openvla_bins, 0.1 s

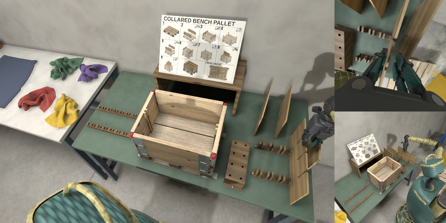R 610 123 872, 11 60 79, 93 20 -29, 24. Base. Camera 1062, -11 -60 -79

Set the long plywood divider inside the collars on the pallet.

129 132 134 128 128 128 54 128 128 128
